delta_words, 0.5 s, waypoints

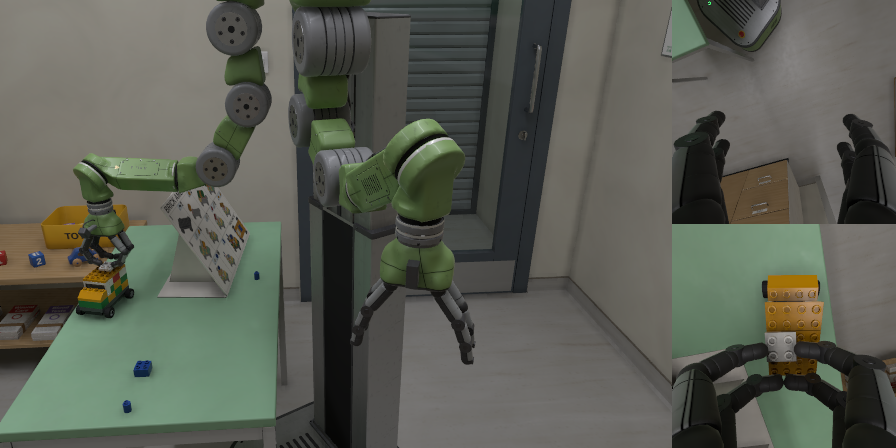R -595 676 1304, 0 100 -1, -99 0 17, 25, tips 18 -23 132, 18 18 131, -18 7 128, -18 -9 127. L 104 441 632, 0 100 0, 96 0 -28, 126, tips 18 74 147, 18 -74 147, -18 -74 147, -18 74 147. Base. Camera 1507, 0 40 92, 100 0 0

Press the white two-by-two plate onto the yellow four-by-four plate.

R left 8 down 6 away 22 tipaway 1 cw 1 close 15t500506498i500492496m500500499r500500500 L right 0 tipaway 0 B500500500
